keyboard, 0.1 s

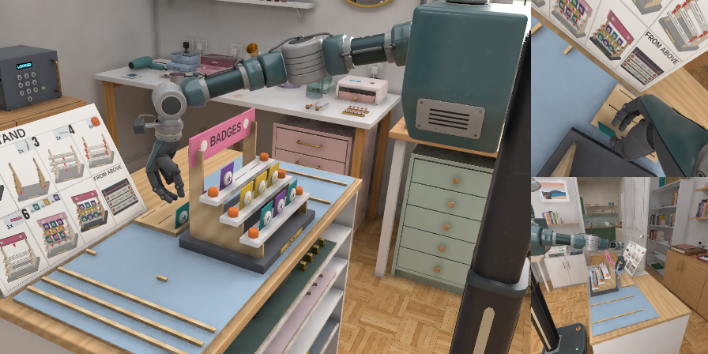R -190 525 1071, 49 84 -25, -74 55 39, 15, tips 15 32 124, 24 62 125, 6 62 125, -10 40 66, -22 39 60. Base. Camera 624, 2 40 92, 100 -4 0

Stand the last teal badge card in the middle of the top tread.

> f1 x1
